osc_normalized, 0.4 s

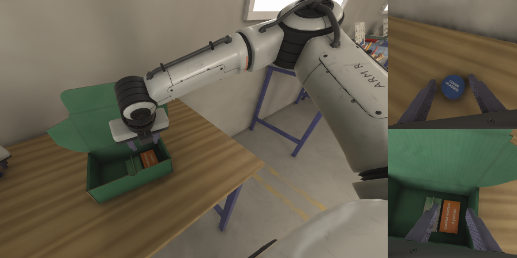R 534 -58 110, 50 1 -87, 1 -100 0, 59. L 728 445 23, 54 46 -70, 64 -77 0, 70. Base. Camera 146 -40 456, 69 -36 -63, -47 -88 0

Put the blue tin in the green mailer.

[0.000, 0.000, 0.000, 0.000, 0.000, 0.000, 0.08, 0.004, 0.001, -0.004, 0.000, 0.000, 0.000, 0.39, 0.000, 0.000, 0.000]
